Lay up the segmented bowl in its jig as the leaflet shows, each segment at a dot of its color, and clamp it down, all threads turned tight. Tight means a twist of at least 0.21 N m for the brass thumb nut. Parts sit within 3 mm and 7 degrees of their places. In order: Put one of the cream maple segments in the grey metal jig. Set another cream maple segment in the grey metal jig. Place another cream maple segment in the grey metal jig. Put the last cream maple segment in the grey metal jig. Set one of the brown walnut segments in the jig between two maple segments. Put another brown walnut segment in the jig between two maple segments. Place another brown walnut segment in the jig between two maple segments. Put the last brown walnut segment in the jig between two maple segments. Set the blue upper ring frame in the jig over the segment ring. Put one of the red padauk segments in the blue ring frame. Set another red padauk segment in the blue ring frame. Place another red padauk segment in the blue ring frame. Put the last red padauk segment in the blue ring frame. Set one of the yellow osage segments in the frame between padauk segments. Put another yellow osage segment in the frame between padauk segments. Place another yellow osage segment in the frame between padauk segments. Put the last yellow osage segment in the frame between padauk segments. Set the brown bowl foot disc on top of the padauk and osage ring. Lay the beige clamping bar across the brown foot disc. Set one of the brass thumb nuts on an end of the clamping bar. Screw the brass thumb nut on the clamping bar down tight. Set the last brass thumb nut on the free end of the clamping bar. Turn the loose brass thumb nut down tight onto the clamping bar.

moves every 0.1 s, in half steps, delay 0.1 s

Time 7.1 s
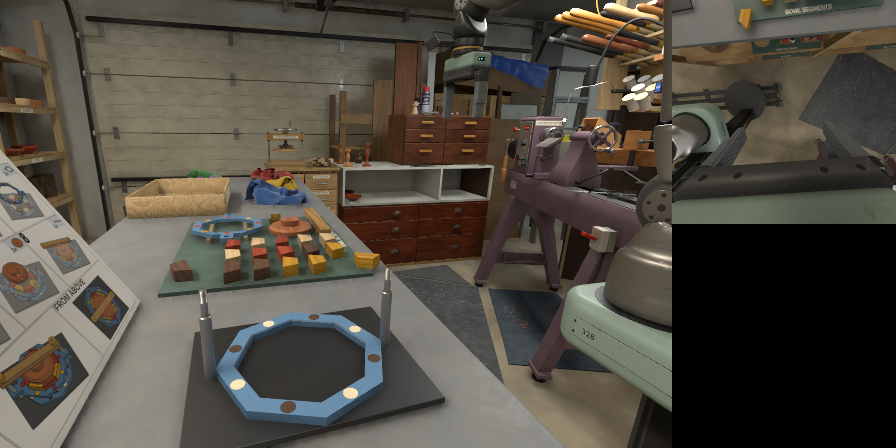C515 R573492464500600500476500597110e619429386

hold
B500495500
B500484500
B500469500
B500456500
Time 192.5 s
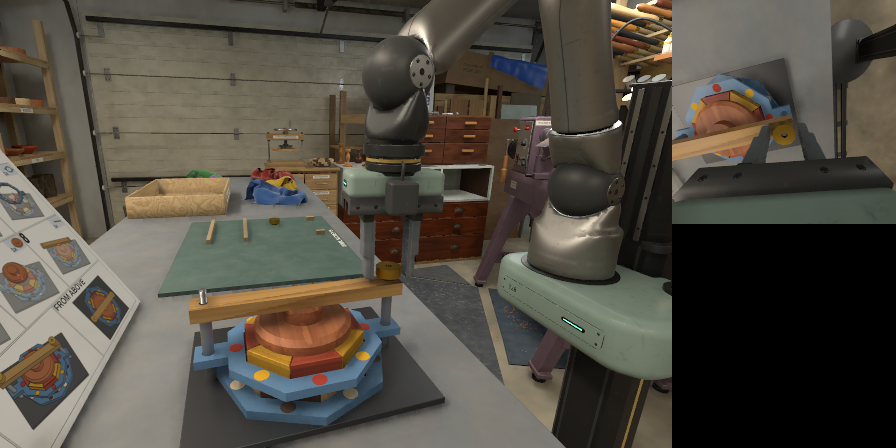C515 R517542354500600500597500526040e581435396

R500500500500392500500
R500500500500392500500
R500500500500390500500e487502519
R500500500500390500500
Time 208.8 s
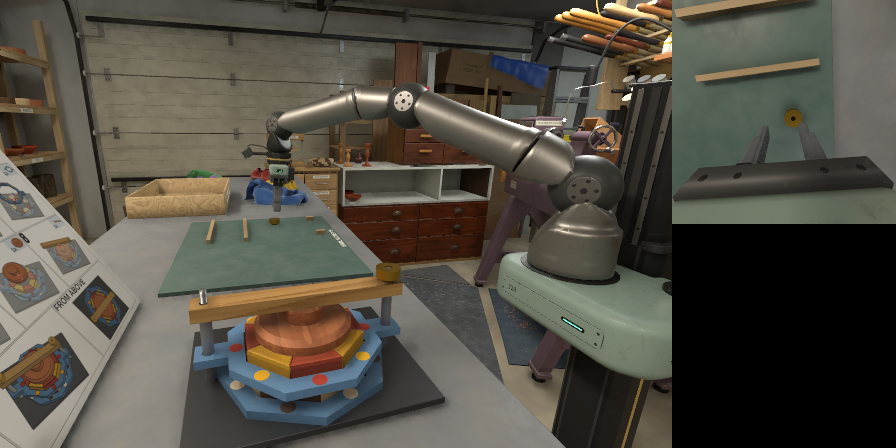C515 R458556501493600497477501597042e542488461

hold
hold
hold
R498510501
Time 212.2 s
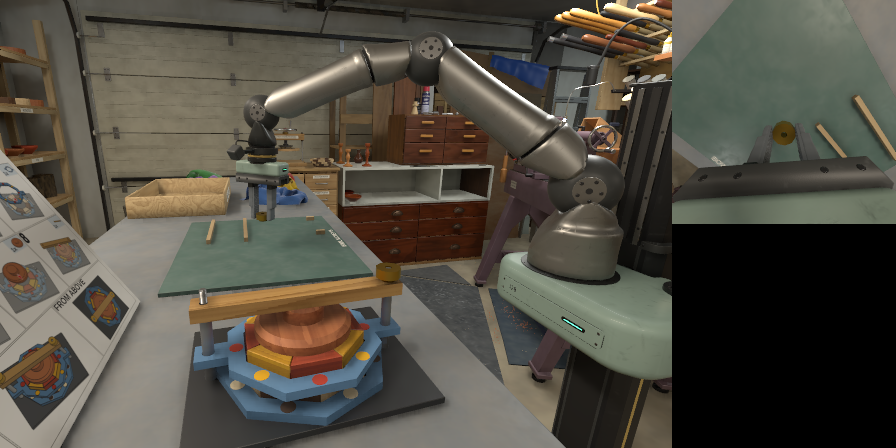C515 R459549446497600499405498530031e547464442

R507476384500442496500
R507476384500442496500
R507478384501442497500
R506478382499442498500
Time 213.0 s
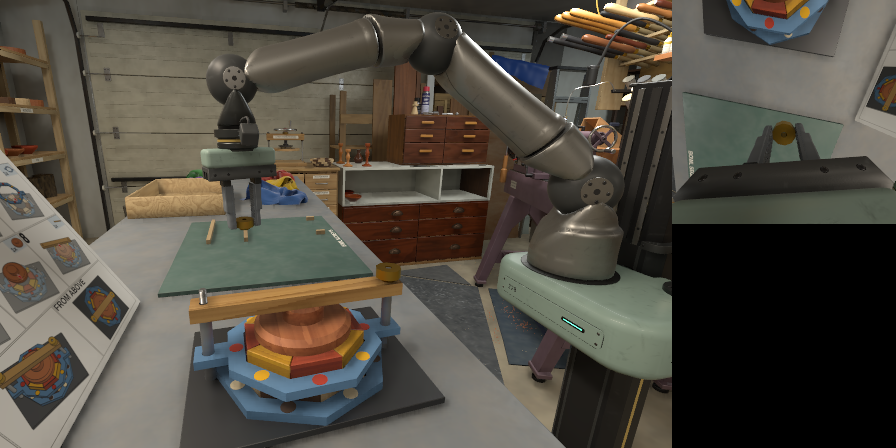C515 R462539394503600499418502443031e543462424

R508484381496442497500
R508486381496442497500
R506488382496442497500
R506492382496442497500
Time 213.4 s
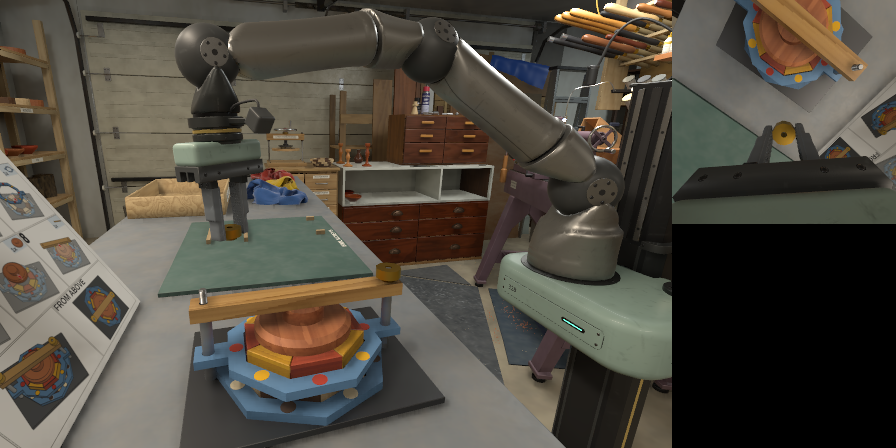C515 R463535368506600500452502413031e538467412

R507496388496444497500
R505504400496450497500
R504510425496462497500
R503514454497476499500
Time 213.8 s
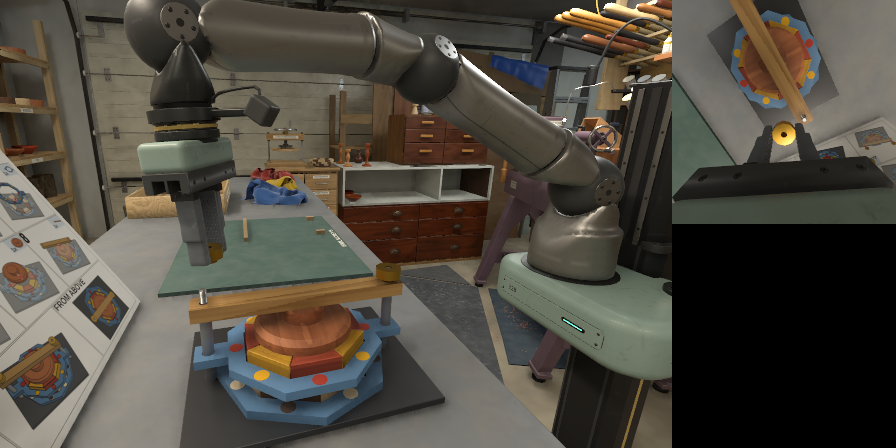C515 R464534343508600500492501400031e534477395

R501508479498490501500
hold
R500500500500500500500
hold
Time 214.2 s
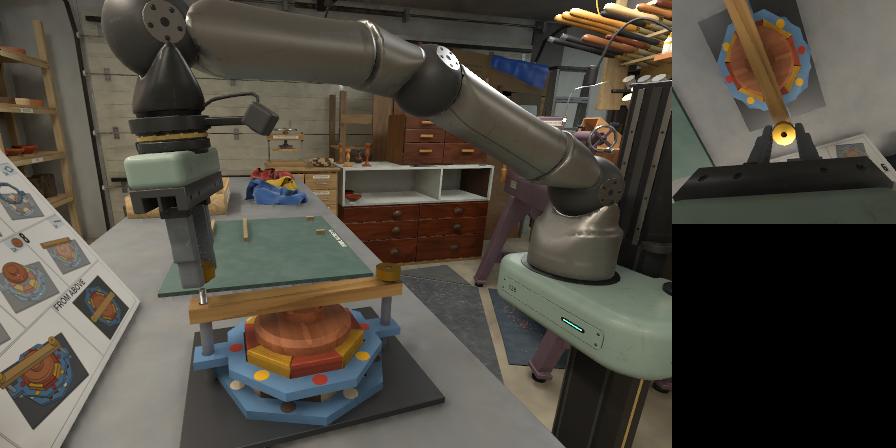C515 R465536337508600500503500400031e533481390

hold
R499502503
R500508504
R500514504
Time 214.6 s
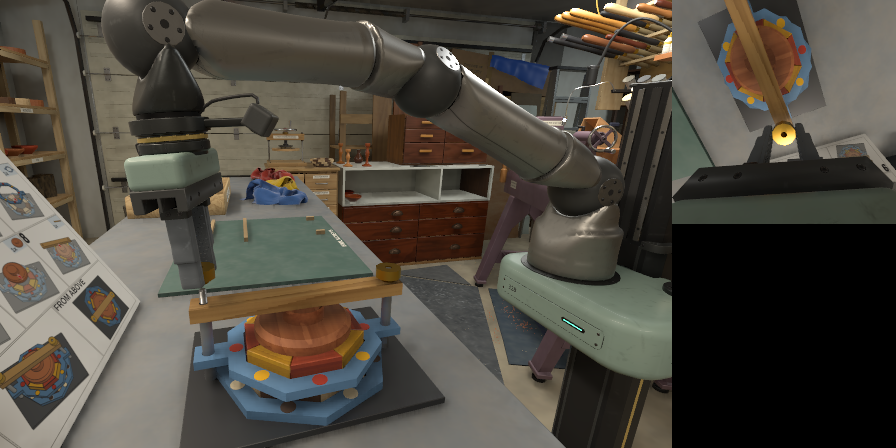C515 R465536337509600500503500400031e533481390

R501514502
R500512500
R500510500
R500510500
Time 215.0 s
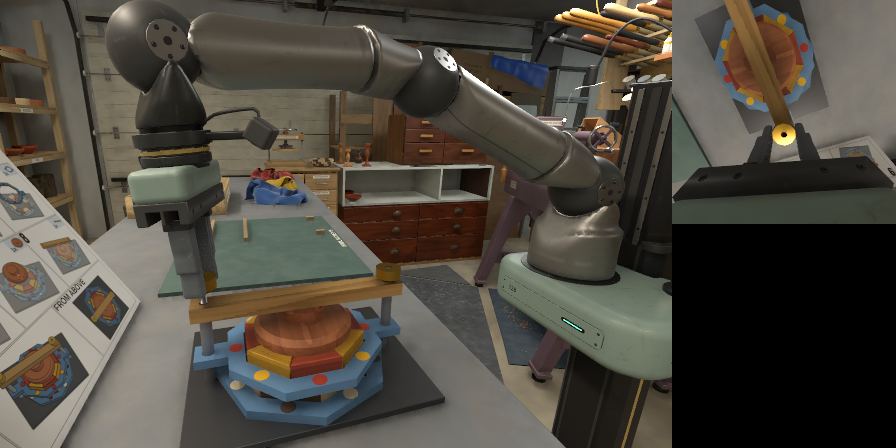C515 R465540338509600500503500400031e533481391

R500510500
R500506500
R500504500
hold
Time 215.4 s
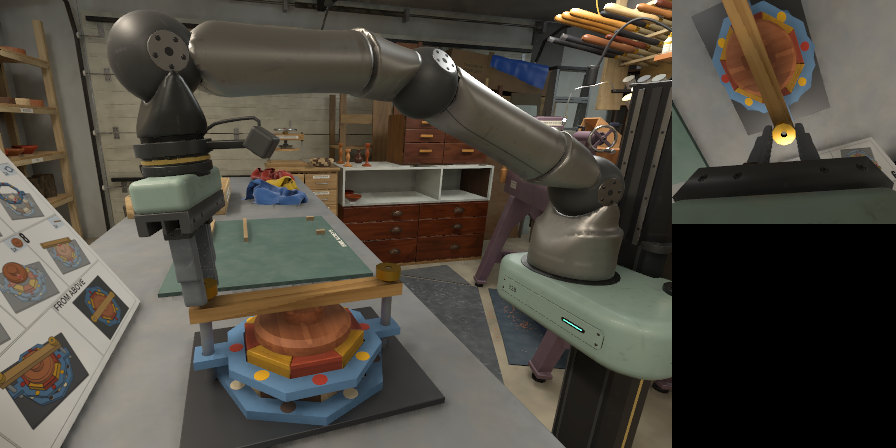C515 R465541338509600500503500400031e532481391

hold
R500502500500500500513
hold
hold
R500500500
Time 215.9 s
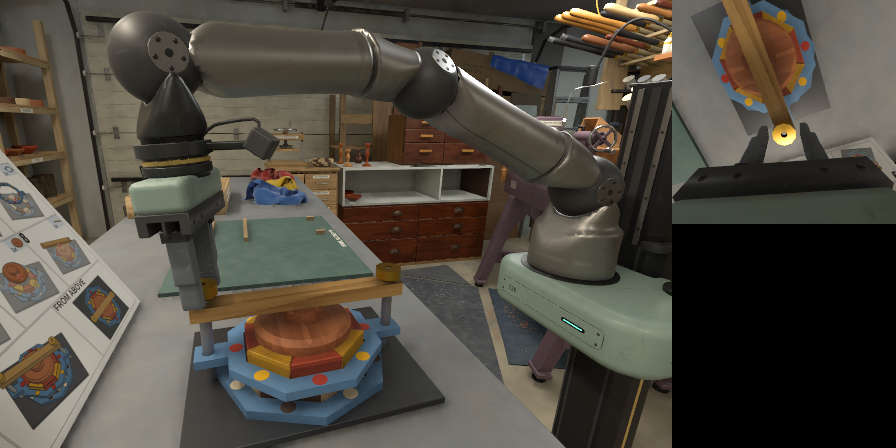C515 R465542338509600500503500400044e532482391

R500500500499500503500
R500498500499500507500
R498498501501500511500
R498498501501500511500
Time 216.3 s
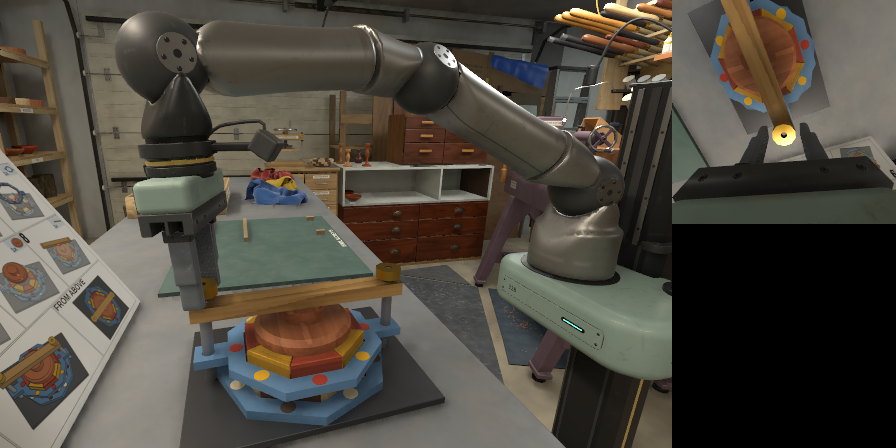C515 R465542338506600500503500400044e533480393

R500500500500500509500
hold
hold
hold
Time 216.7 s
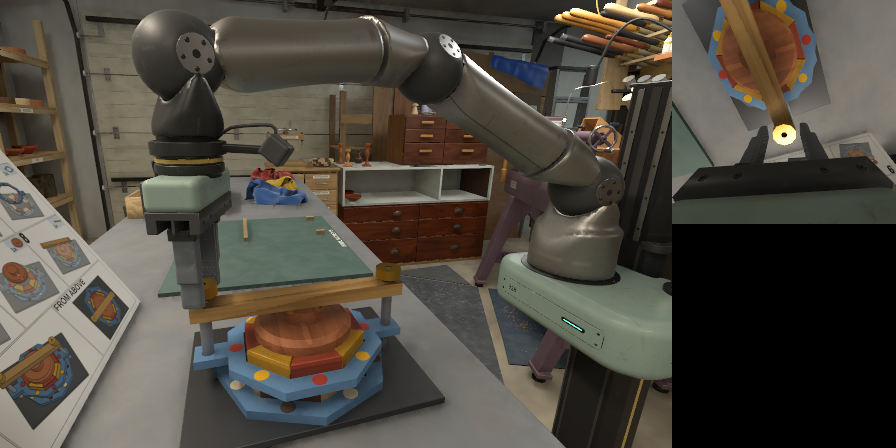C515 R465542338500600500503500400044e535476395

R500500500500500500474
hold
R500500500
hold
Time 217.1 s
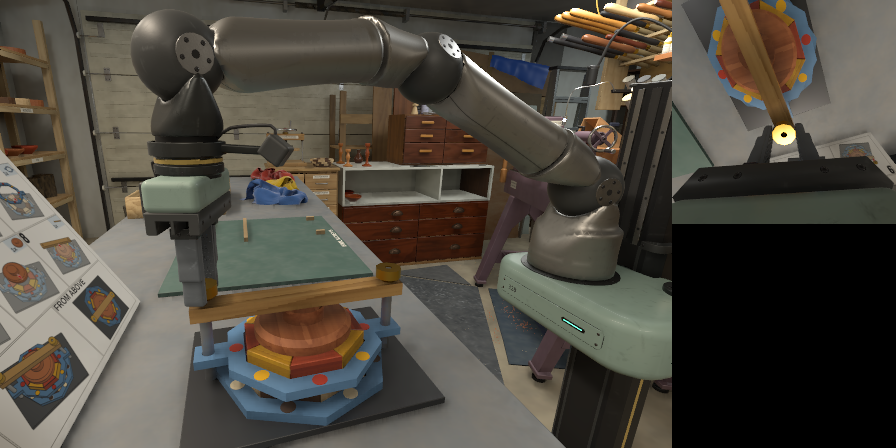C515 R464542338500600500503500400031e535476394

R500500500500514500500
R500500500500538500500
R500500500500566500500
R500500500500590500500e504494494
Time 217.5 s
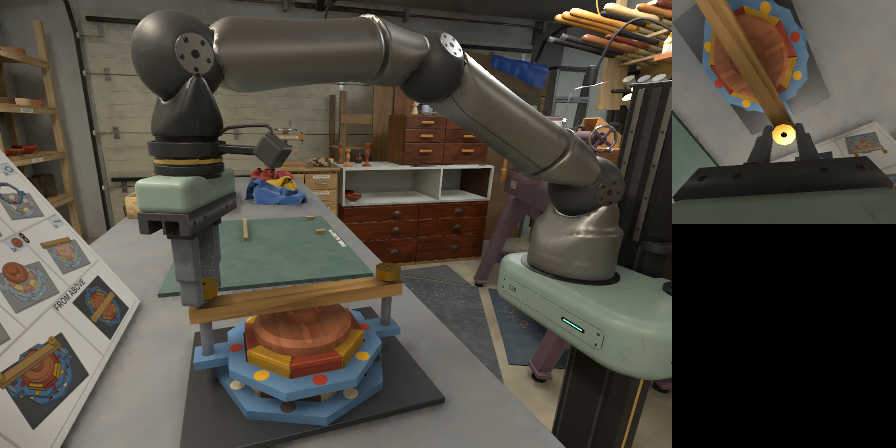C515 R464542338500600500483500401031e535476394

R500500500500604500500
R498500501500610500500
R498500501500610500500
R498500501500610500500
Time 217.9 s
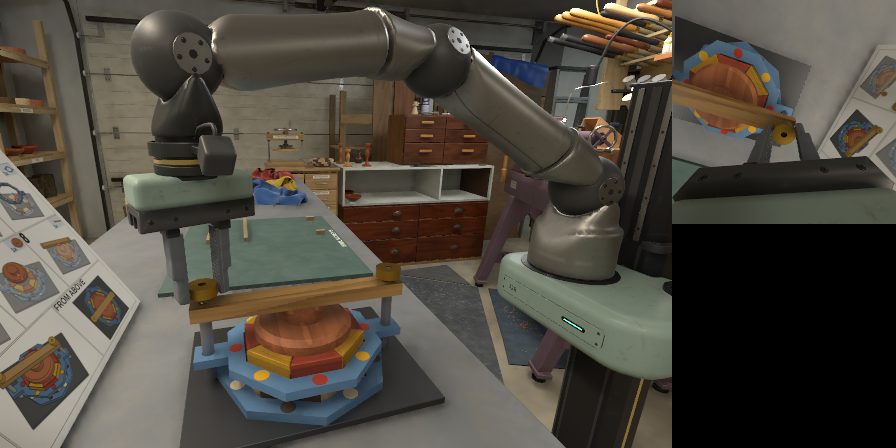C515 R465542338500600500418500443031e536474392

R498500501500610500500
R498500501500610500500
R498500501500610500500
R498500501500610500500
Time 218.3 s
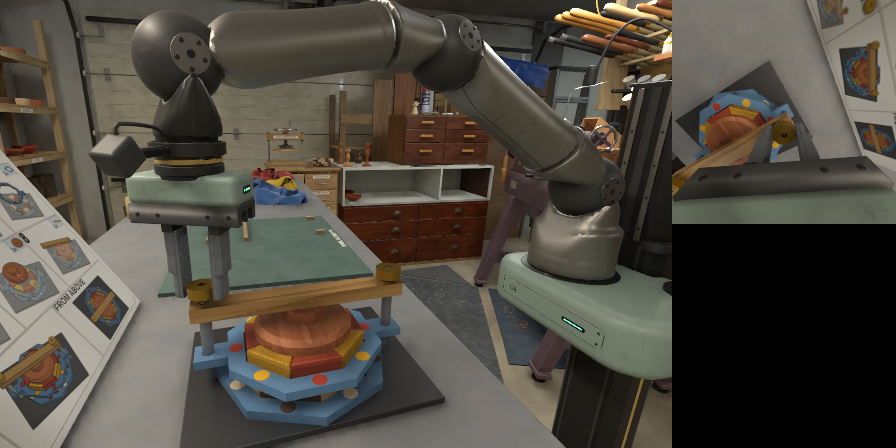C515 R465542338500600500403500524031e539472388

R498500501500610500500
R498500501502610499500
R498500501502610499500
R498500501500610500500e506498488
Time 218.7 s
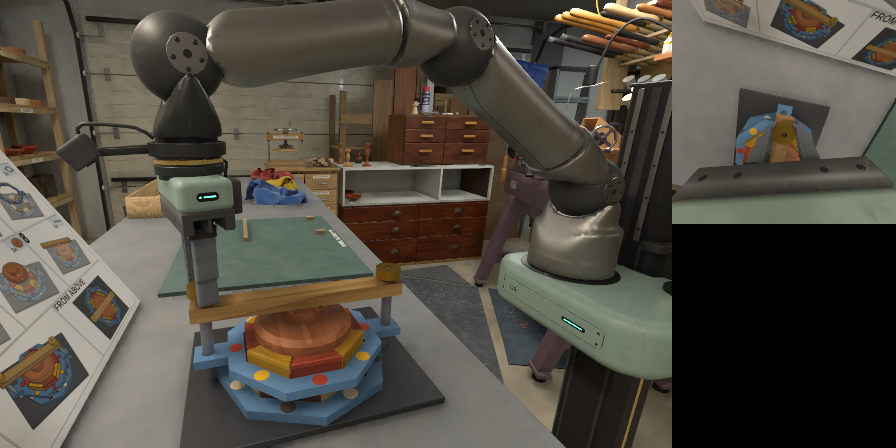C515 R465542338501600500453500588031e541471384

R498500501501610502500
R498500501501610502500
R498500501500610500500
R498500501502610499500
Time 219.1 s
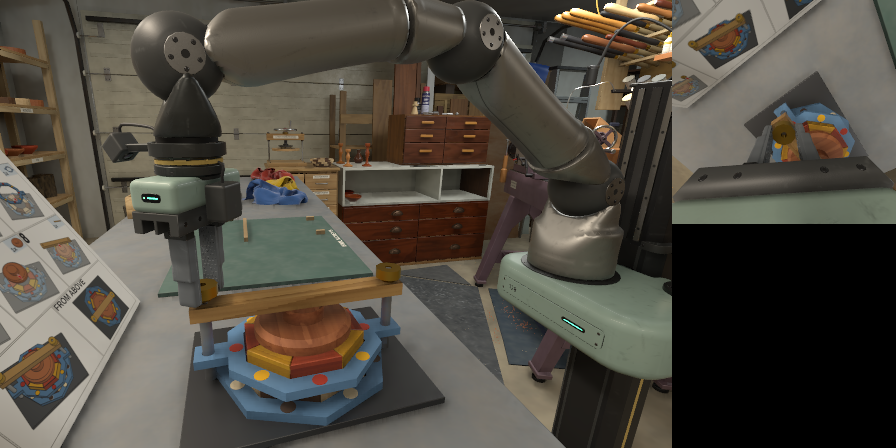C515 R465542338500600500534500594031e543470381

R498500501502610499500
R498500501501610502500
R498500501503610501500
R498500501502610499500
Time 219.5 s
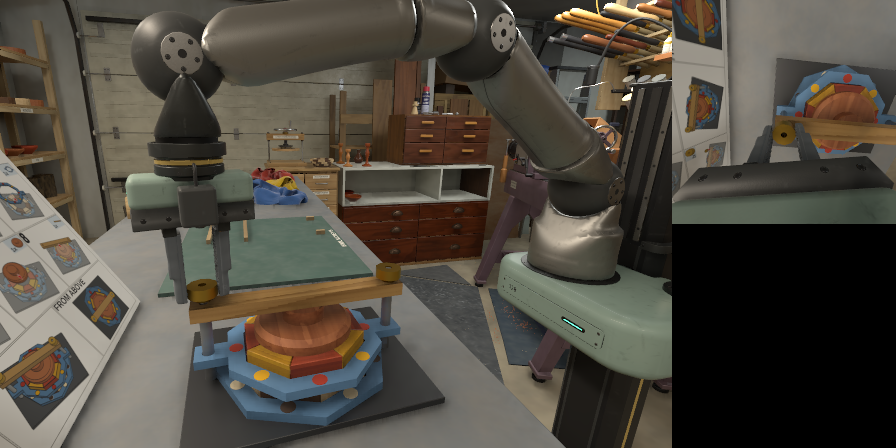C515 R465542337500600500593500537031e545470377

R498500501500610500500
R498500501500610500500
R498500501500598500500
R498500501500578500500
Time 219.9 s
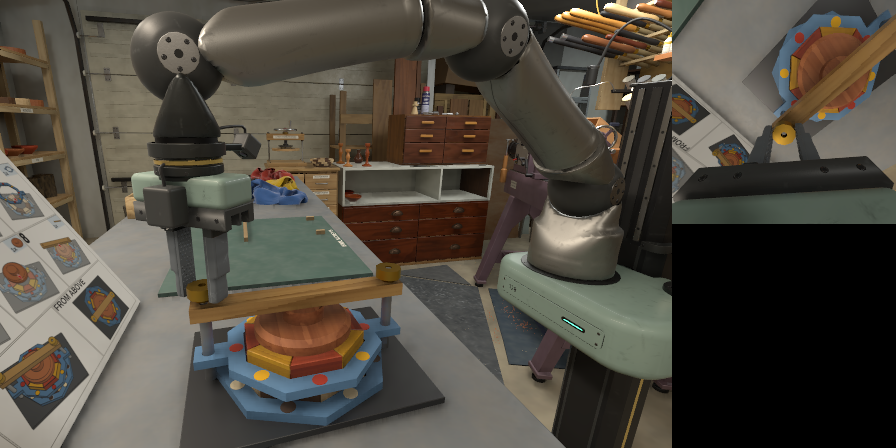C515 R465542337500600500590500456031e547470373

R498500501500550500500
R498500501500522500500
hold
hold
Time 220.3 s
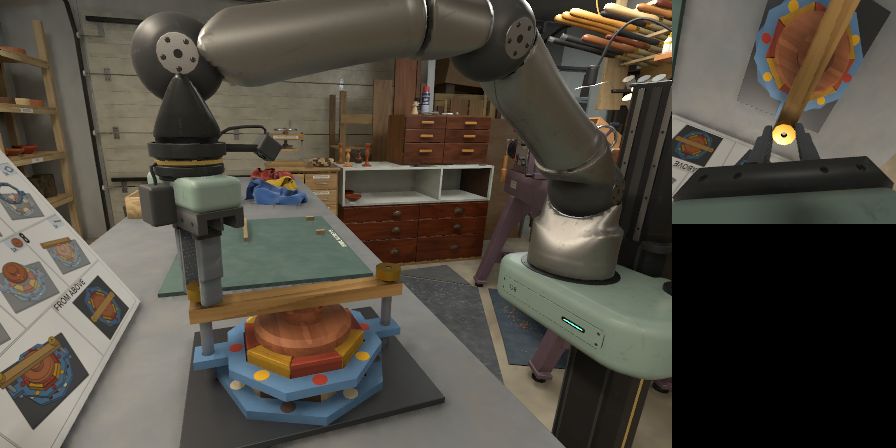C515 R465542337500600499571500430031e548470371

R498500501500498500510
R498500501500498500509
hold
hold
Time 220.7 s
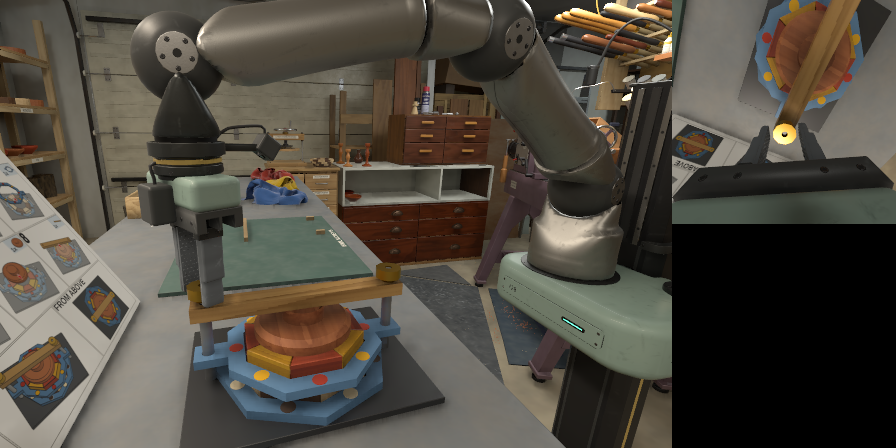C515 R464542338500600499572500430040e547470371

R500500500500496500500
R501500502500474500500e496498511
R501500502500448500500
R500500500500420500500
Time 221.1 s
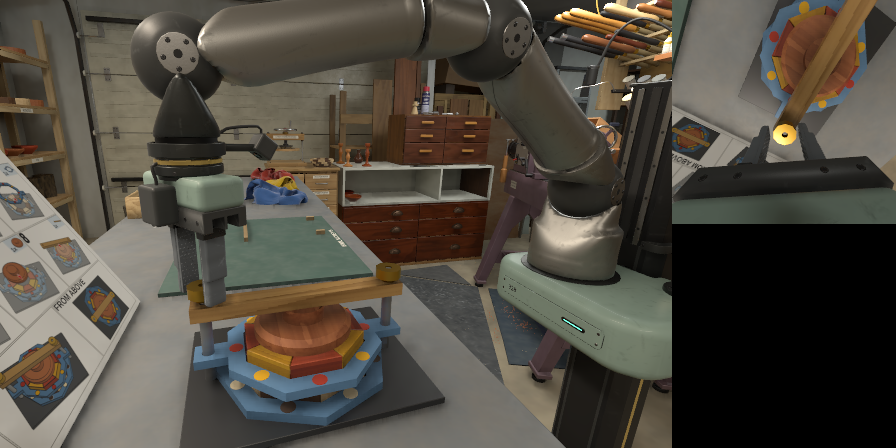C515 R464542338500600499581500441040e547470372

R501500497500400500500
R500500500500392500500
R500500500500390500500
R500500500500390500500
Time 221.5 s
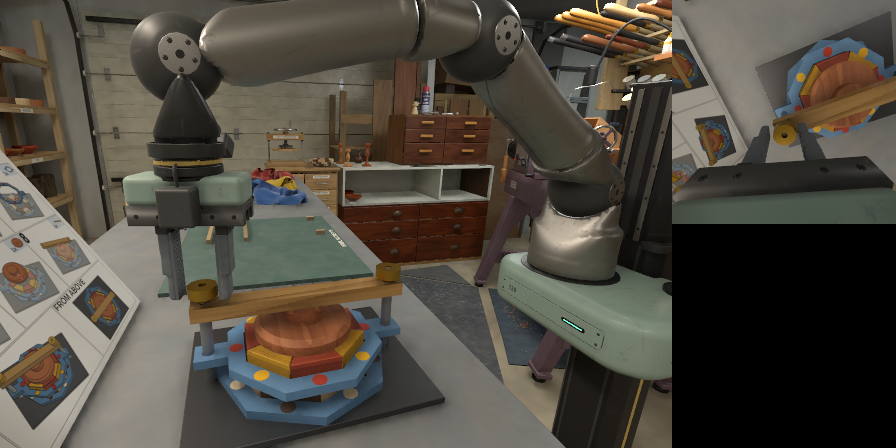C515 R464542338500600500599500513040e545470375

R500500500500390500500
R500500500500390500500
R500500500500390500500
R500500500500390500500
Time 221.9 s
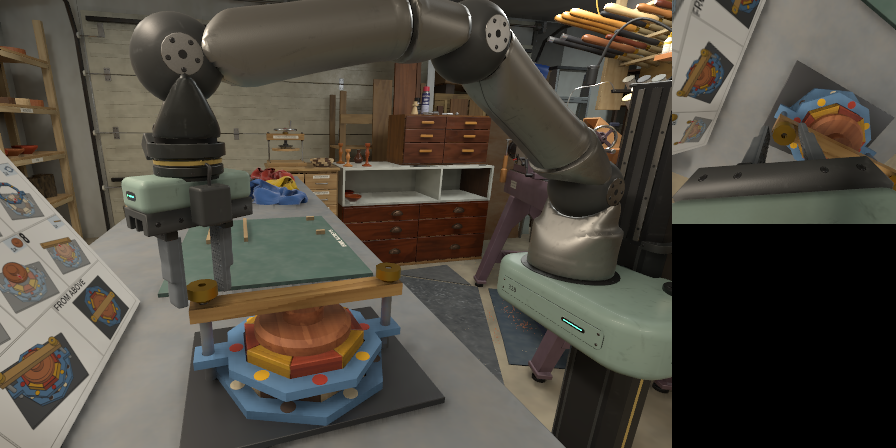C515 R464542338500600500556500583040e544470379

R500500500500390500500
R500500500500390500500
R500500500500392500500
R500500500500390500500e486506522
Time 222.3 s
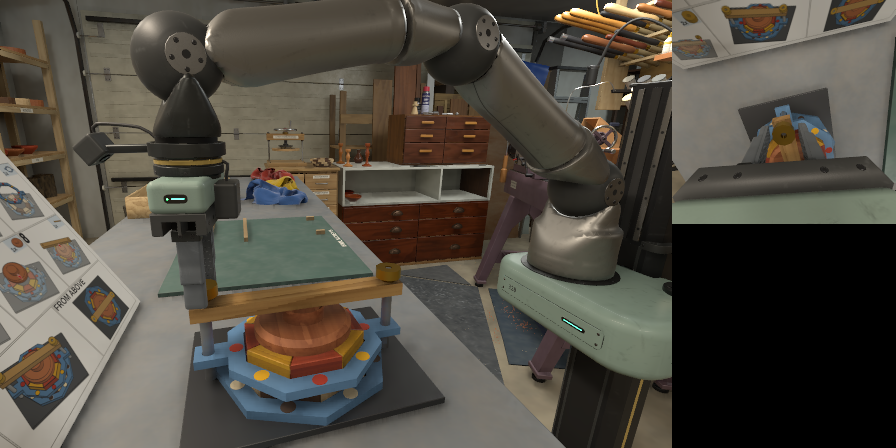C515 R464542338500600500475500597040e542470383

R500500500500390500500
R501500502500390500500
R502500499500390500500
R500500500500392500500
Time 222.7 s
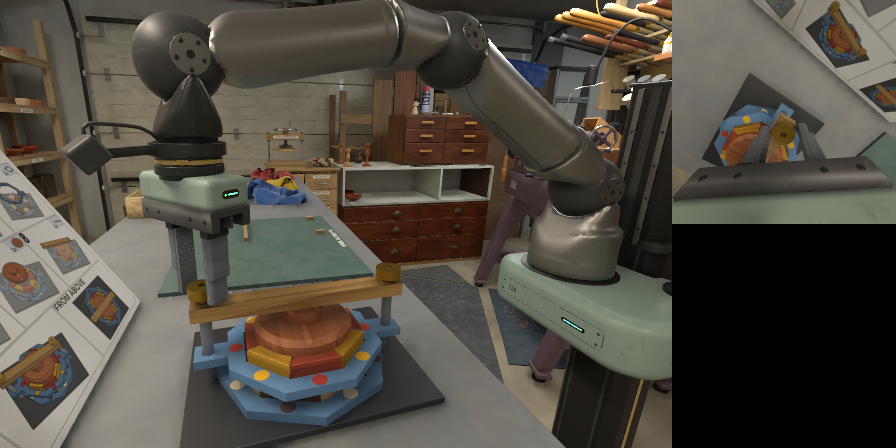C515 R465542338500600500411500546040e540471387

R498500501500390500500
R500500500500390500500
R500502500500390500500
R500502500500390500500
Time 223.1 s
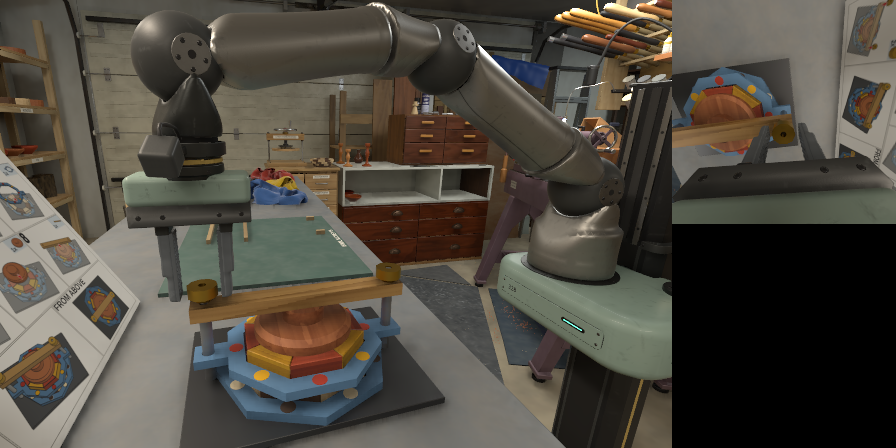C515 R464542338500600500407500465040e538473390

R500500500500394500500
R500498500500412500500
R500500500500434500500
R499500498500462500500
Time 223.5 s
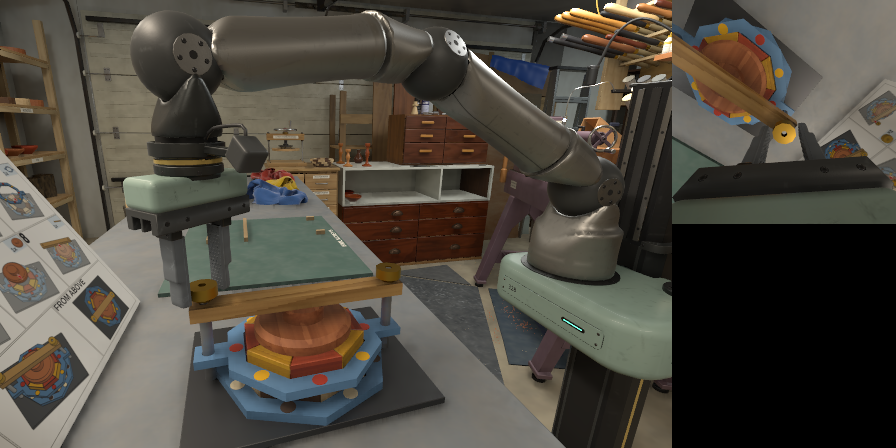C515 R464542338500600500454500411040e536475393

R500500500
hold
hold
R500500500500502500478
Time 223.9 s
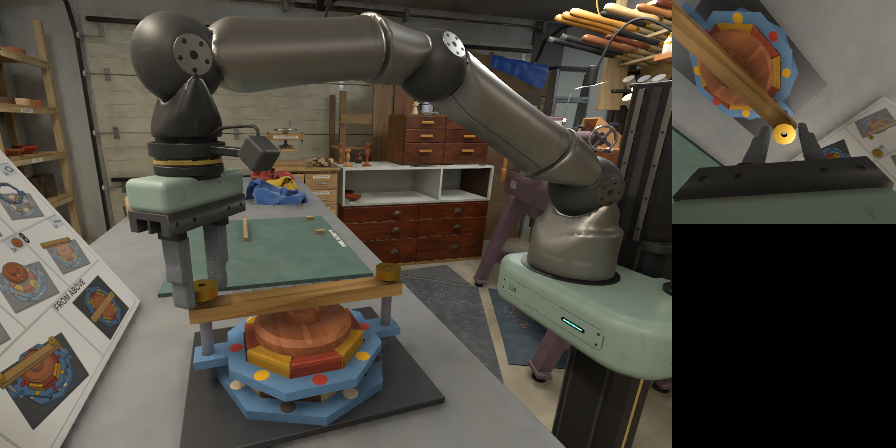C515 R464542338500600500464500407040e535475393

hold
R500500500500500500500
hold
R500500500500504500500
R500500500500526500500
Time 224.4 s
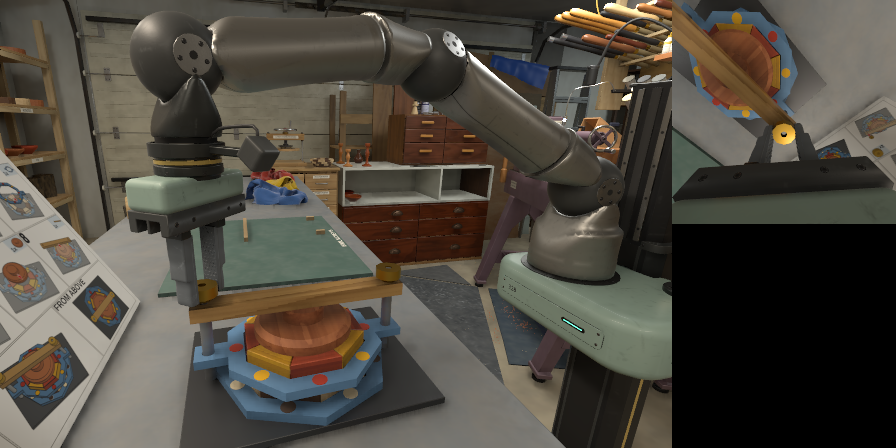C515 R464542338500600500463500407029e535475393

R500500500500552500500
R500500500500580500500e505494496
R500500500500600500500
R500500500500608500500
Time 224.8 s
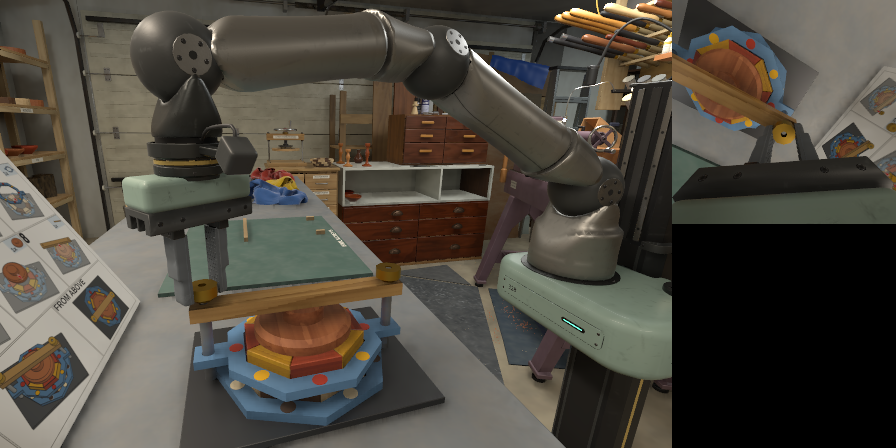C515 R464542338500600500431500427029e536474392

R500500500500610500500
R500500500500610500500
R499500498500610500500
R499500498500608500500
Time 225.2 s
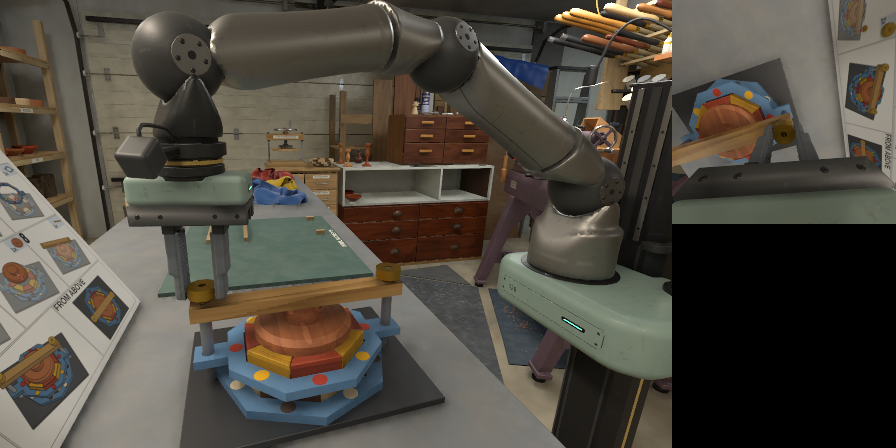C515 R465542338500600500400500502029e538472389

R497500499500608500500
R497500499502610499500
R497500499500610500500
R497500499501610502500e506498488
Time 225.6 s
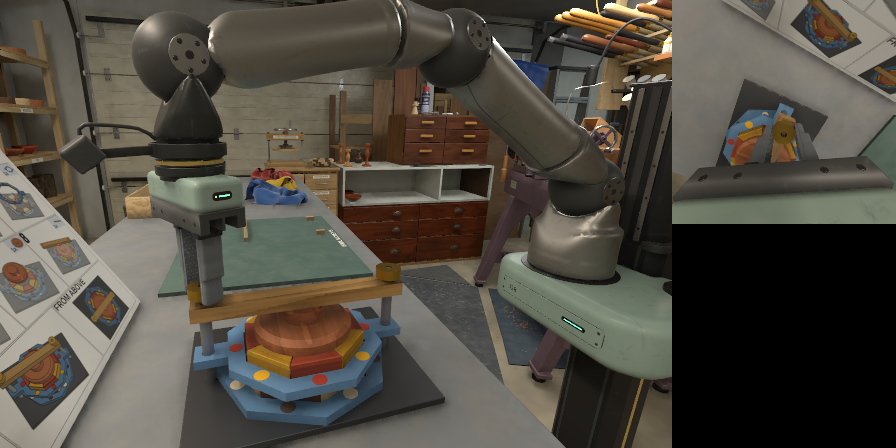C515 R465542338500600500435500576029e541471385

R497500499501610502500
R498500501500610500500
R496500502500610500500
R496500502501610502500
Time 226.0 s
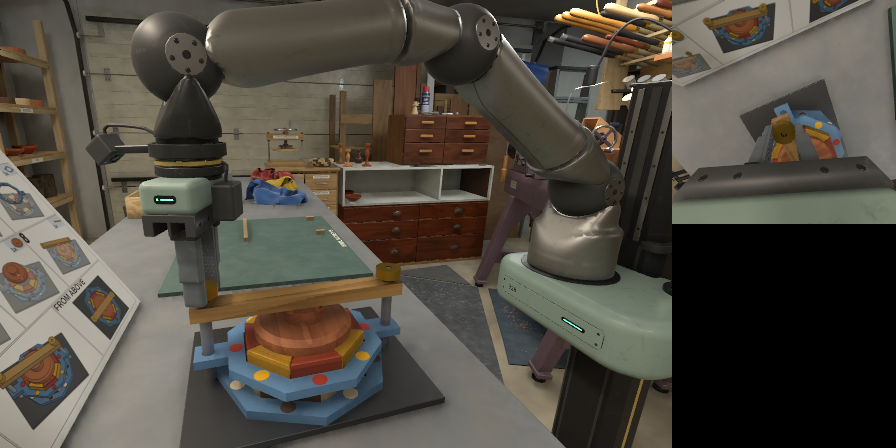C515 R465542338501600500514500599029e542470382

R496500502500610500500
R496500502500610500500
R496500502503610501500
R497500504502612499500
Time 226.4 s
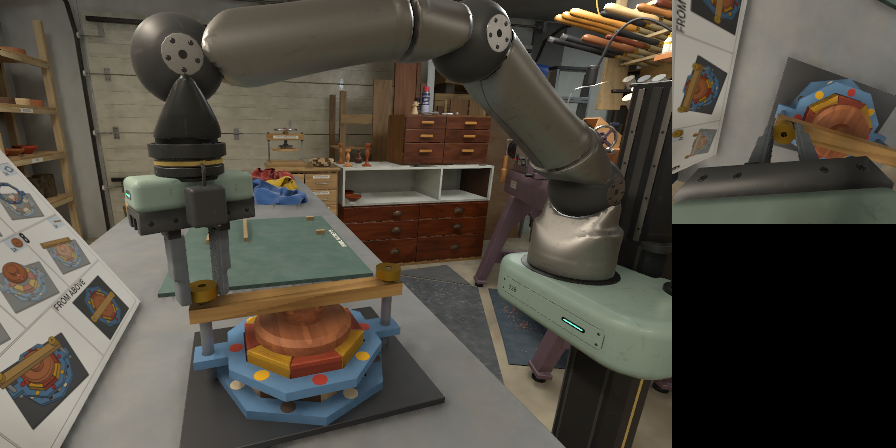C515 R465542337501600499583500556029e544470378

R499500503502610499500
R499500503502610499500
R499500503502608499500
R499500503502590499500
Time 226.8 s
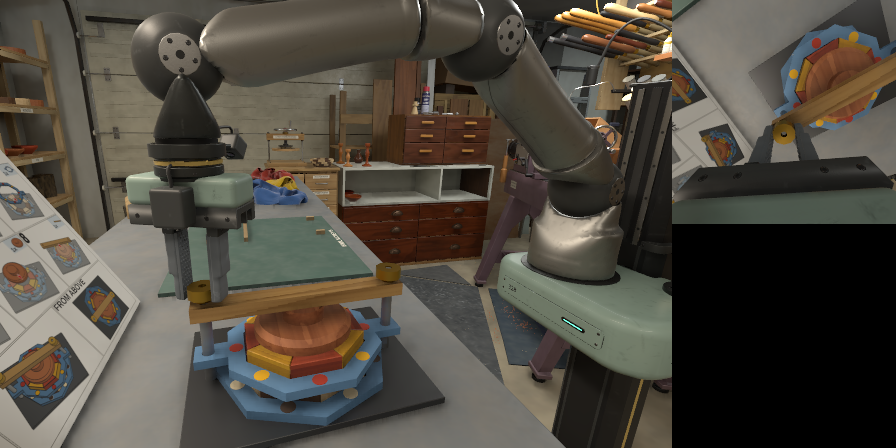C515 R465542337500600499597500475029e546470374

R499500503502566499500
R499500503502536499500
hold
hold
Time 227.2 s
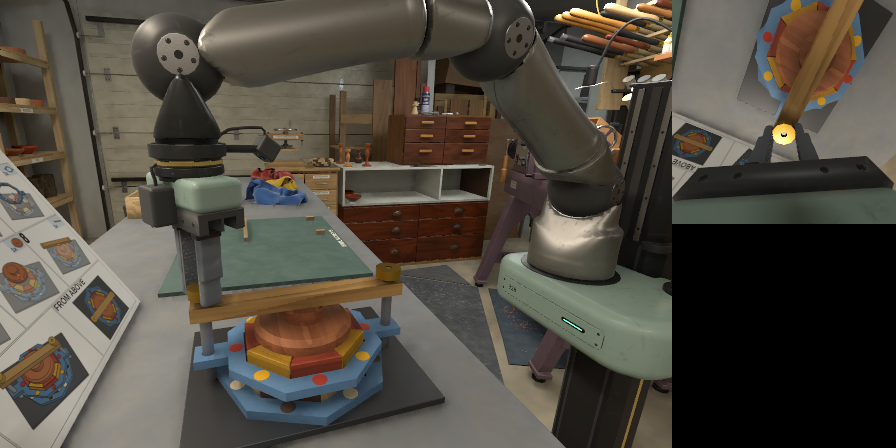C515 R464542337500600499572500431029e547470372

R499500503502498499511
hold
hold
hold
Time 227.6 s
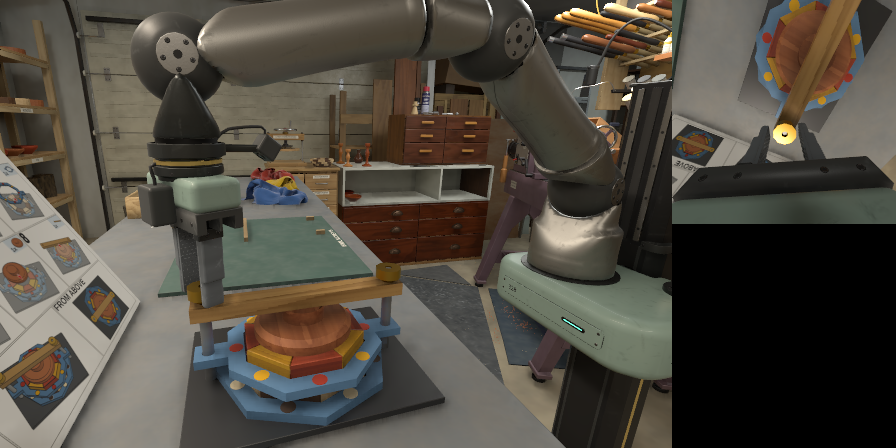C515 R464542338500600500572500430040e547470372

R502502499500496500500
R502500499500474500500
R500500500500448500500
R498500501500420500500
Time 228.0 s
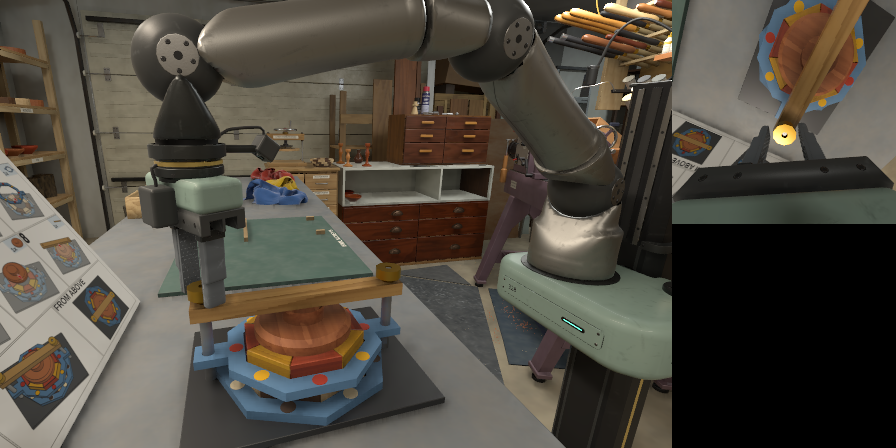C515 R465542338500600500577500437040e547470372

R500500500500400500500
R500500500500392500500
R500500500499392498500
R500500500499392498500
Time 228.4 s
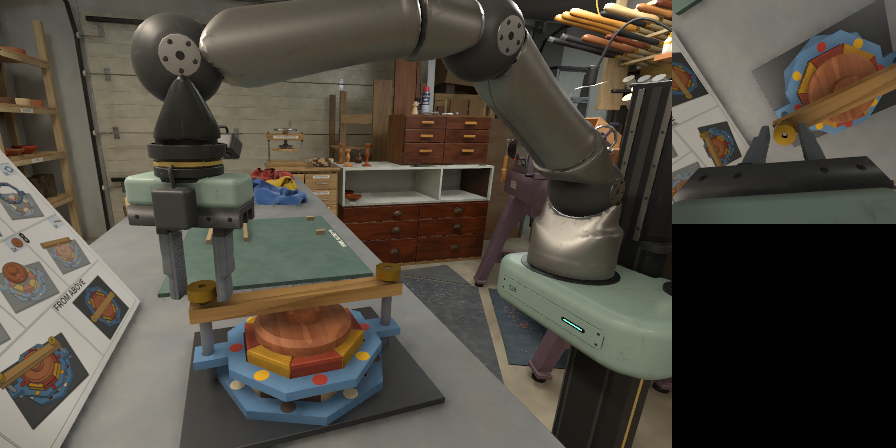C515 R464542338500600500600500502040e546470375

R500500500500390500500e489498523
R500500500500390500500
R500500500500392500500
R502500499500390500500
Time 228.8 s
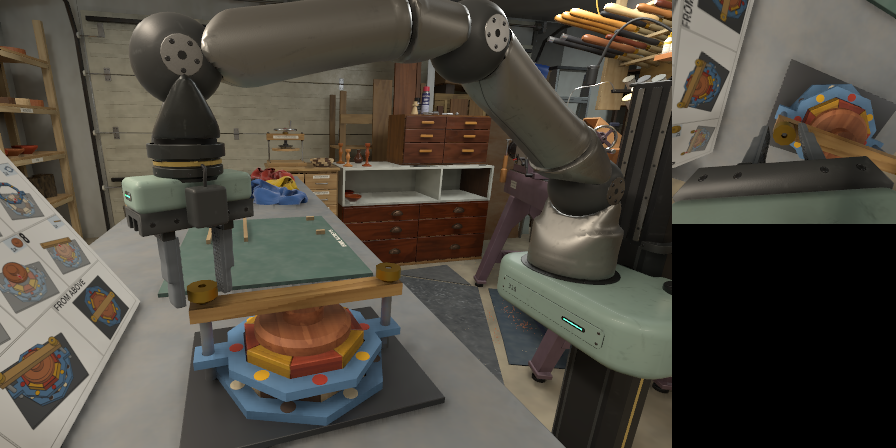C515 R464542338500600500565500576040e543470379

R500498500500390500500
R500500500500390500500
R500502500500390500500
R500500500499392498500
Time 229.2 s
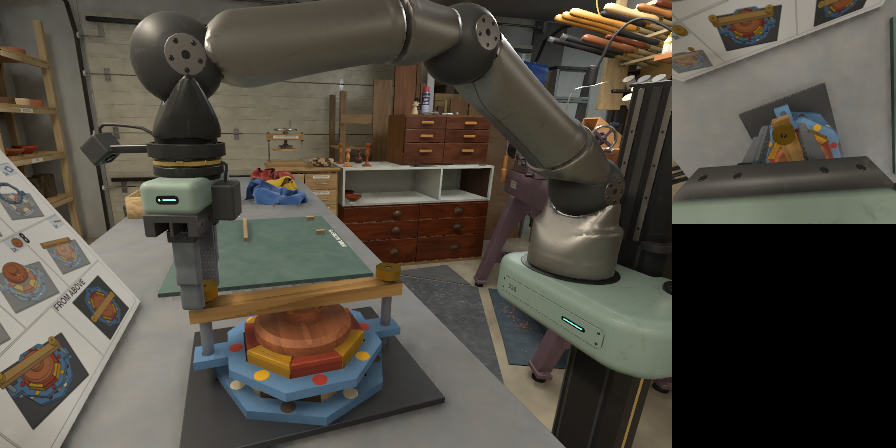C515 R464542338500600500487499599040e542470383

R500500500499392498500
R500502500500390500500
R500500500500390500500
R500500500500392500500
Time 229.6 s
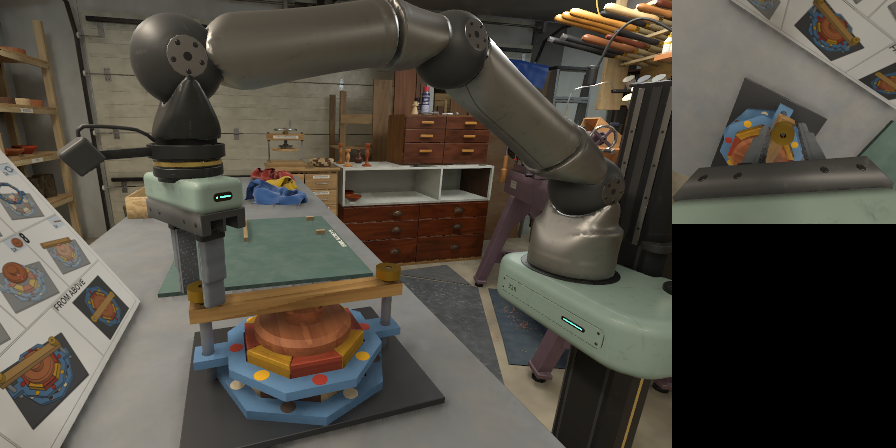C515 R464542338500600500417500556040e540471386

R500500500500392500500
R500500500500390500500e488512521
R500500500500390500500
R500500500500390500500
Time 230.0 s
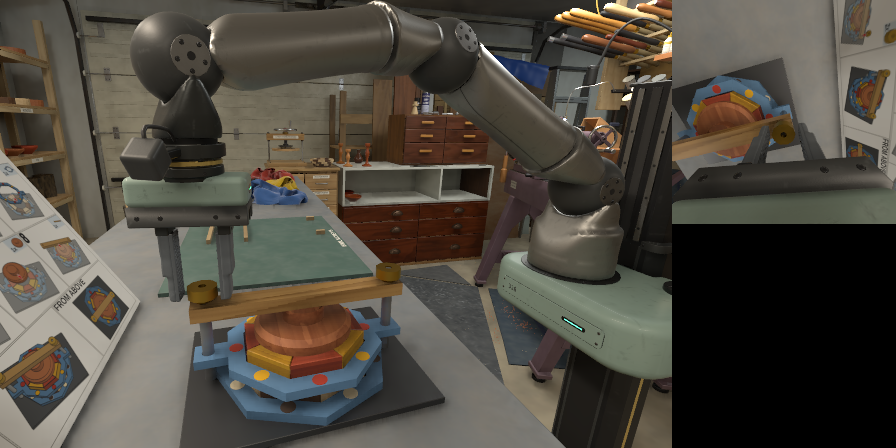C515 R464542338500600500403500476040e537473390

R502500499500390500500
R500502500500392500500
R500500500500396500500
R500498500500412500500
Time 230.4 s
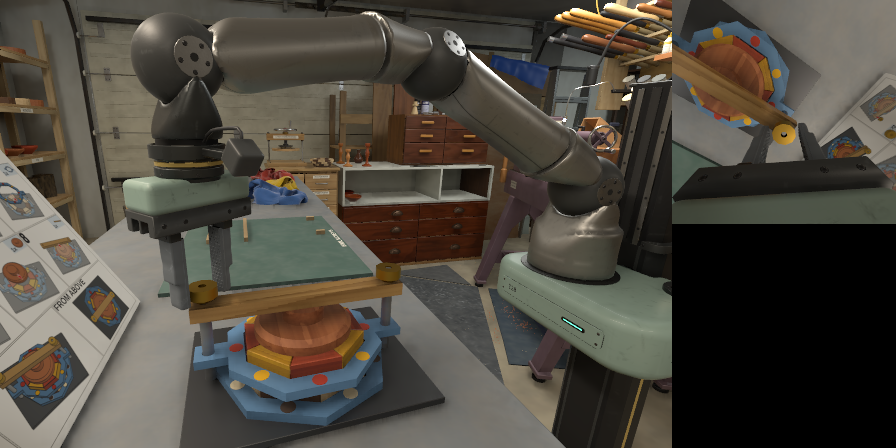C515 R464542338500600500452500412040e535475393

R498500501500434500500
R500500500500464500500
R502500499499488498500
hold
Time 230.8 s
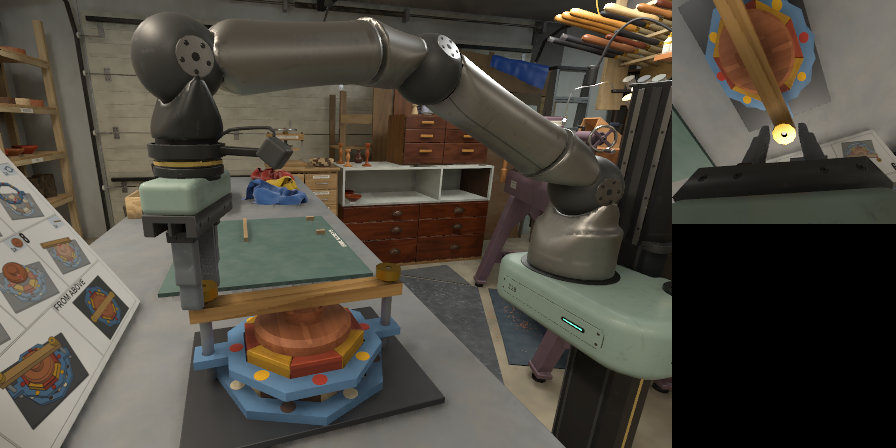C515 R464542338500600500501500400040e534476395

hold
R500500500500500500478
hold
hold
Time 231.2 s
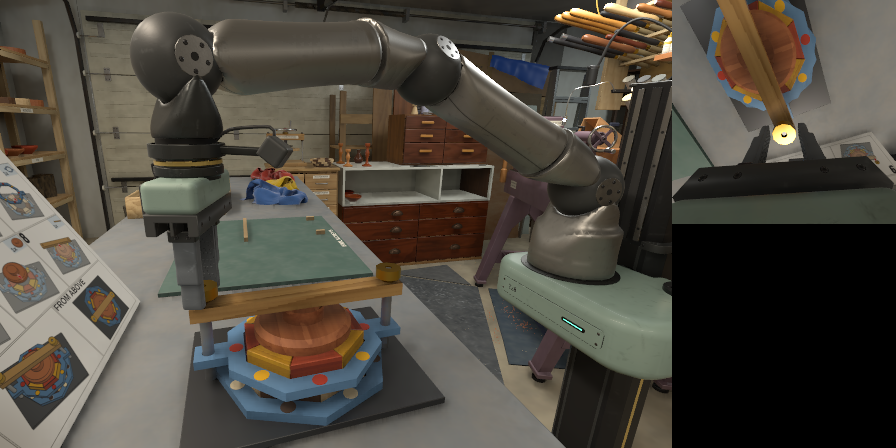C515 R465542338500600500502500400029e534476395

hold
R498500501500506500500
R498500501500526500500
R498500501501552502500
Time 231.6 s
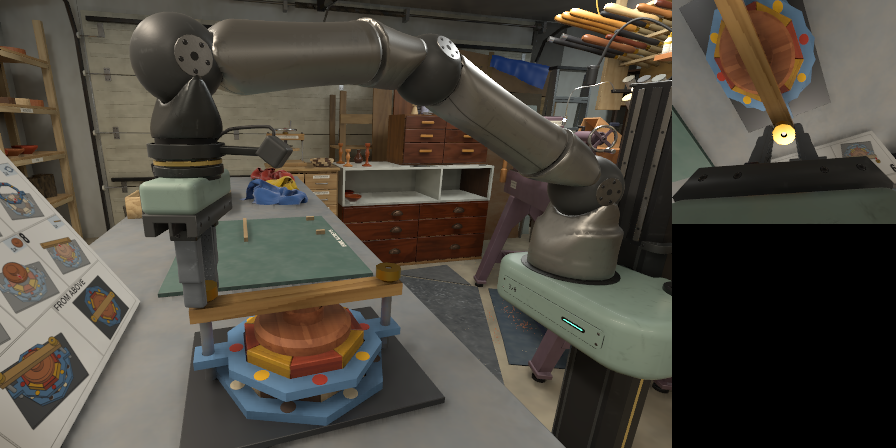C515 R465542338500600500498500400029e534476395

R498500501501580502500
R498500501500600500500
R498500501500608500500
R498500501501610502500e506492490
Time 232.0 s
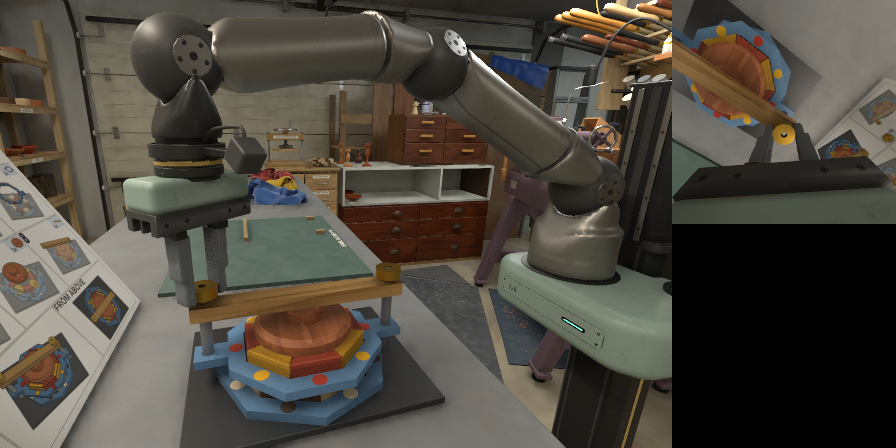C515 R465542338500600500439500421029e536475393

R498500501501610502500
R498500501500610500500
R498500501502610499500
R498500501502610499500
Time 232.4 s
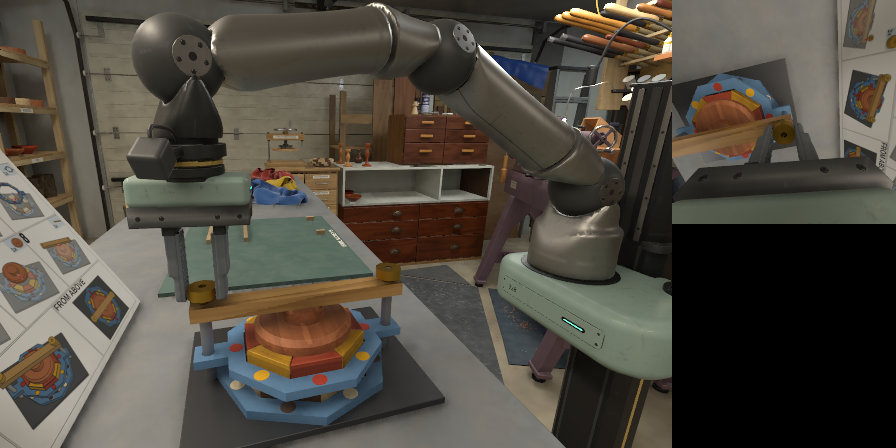C515 R465542338500600500400500493029e538473390

R498502501500610500500
R498502501500610500500
R498502501502608499500
R498502501502610499500
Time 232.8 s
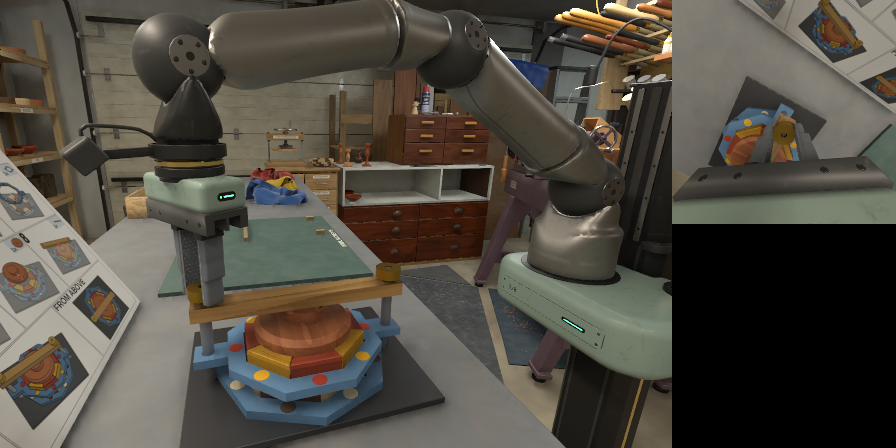C515 R465542338500600500422500562029e540471386

R498502501500610500500
R498502501500610500500
R498502501500610500500
R498502501500610500500
